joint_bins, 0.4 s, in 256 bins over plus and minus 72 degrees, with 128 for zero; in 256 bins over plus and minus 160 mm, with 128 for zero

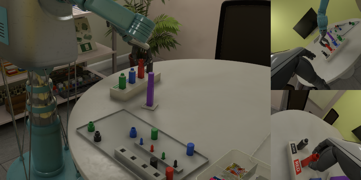R joints 50 58 -79 127 21 -98 115, 390 -298 124, 0 0 -100, 70 -72 0, 26, tips 14 25 125, 22 66 126, 4 65 125. L joints 62 25 -60 88 90 -60 -41, 479 -11 234, 1 -26 -97, -4 97 -26, 96, tips 15 12 123, 21 -106 124, 4 -106 125. Torso joints 351. Base. Camera -721 -1360 747, 64 63 -45, 71 -70 2

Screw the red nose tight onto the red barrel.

135 155 116 130 126 199 64 96 129 126 128 127 132 128 128 133 128 128 128 128 128 128 128 128 255 128 128 128 128 128 128 128 128 128 127 128 128 128
